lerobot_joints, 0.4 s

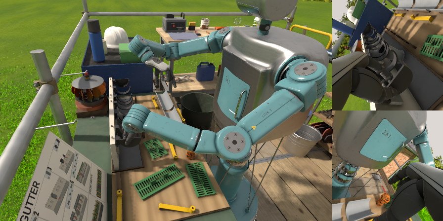R joints 67 39 -48 93 120 -105 -72, 392 -165 1028, -18 16 -97, -64 73 24, 64, tips 15 -7 124, 15 100 125, 6 44 74. L joints 65 17 -50 65 77 -68 -67, 603 61 913, 28 -5 -96, 4 100 -4, 2, tips 15 -39 124, 24 -56 126, 6 -56 125. Torso joints 312. Base. Camera 615 650 1456, -23 -79 -57, -97 25 4
{"right_j1.pos": 66.7, "right_j2.pos": 38.8, "right_j3.pos": -47.8, "right_j4.pos": 92.7, "right_j5.pos": 119.5, "right_j6.pos": -105.2, "right_j7.pos": -72.4, "right_grip.pos": 66, "right_thumb_x.pos": 14.9, "right_thumb_y.pos": -6.7, "right_thumb_z.pos": 124.1, "right_index_x.pos": 15.3, "right_index_y.pos": 100.0, "right_index_z.pos": 125.4, "right_middle_x.pos": 6.4, "right_middle_y.pos": 43.6, "right_middle_z.pos": 74.1, "left_j1.pos": 65.0, "left_j2.pos": 17.0, "left_j3.pos": -49.9, "left_j4.pos": 64.9, "left_j5.pos": 77.0, "left_j6.pos": -67.7, "left_j7.pos": -67.3, "left_grip.pos": 2, "left_thumb_x.pos": 14.8, "left_thumb_y.pos": -38.7, "left_thumb_z.pos": 124.5, "left_index_x.pos": 23.7, "left_index_y.pos": -56.1, "left_index_z.pos": 125.6, "left_middle_x.pos": 6.2, "left_middle_y.pos": -55.8, "left_middle_z.pos": 125.3, "t1.pos": 311.5, "forward.pos": 0.0, "left.pos": 0.0, "turn_left.pos": 0.0}

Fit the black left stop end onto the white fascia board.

{"right_j1.pos": 74.1, "right_j2.pos": 31.4, "right_j3.pos": -65.6, "right_j4.pos": 91.9, "right_j5.pos": 121.9, "right_j6.pos": -104.0, "right_j7.pos": -80.1, "right_grip.pos": 66, "right_thumb_x.pos": 15.1, "right_thumb_y.pos": -6.8, "right_thumb_z.pos": 123.8, "right_index_x.pos": 15.4, "right_index_y.pos": 100.3, "right_index_z.pos": 125.1, "right_middle_x.pos": 6.4, "right_middle_y.pos": 43.7, "right_middle_z.pos": 74.2, "left_j1.pos": 66.7, "left_j2.pos": 17.8, "left_j3.pos": -49.6, "left_j4.pos": 66.8, "left_j5.pos": 77.4, "left_j6.pos": -70.1, "left_j7.pos": -65.0, "left_grip.pos": 16, "left_thumb_x.pos": 14.8, "left_thumb_y.pos": -31.0, "left_thumb_z.pos": 124.5, "left_index_x.pos": 23.7, "left_index_y.pos": -61.5, "left_index_z.pos": 125.6, "left_middle_x.pos": 6.2, "left_middle_y.pos": -61.3, "left_middle_z.pos": 125.3, "t1.pos": 311.6, "forward.pos": 0.0, "left.pos": 0.0, "turn_left.pos": 0.0}
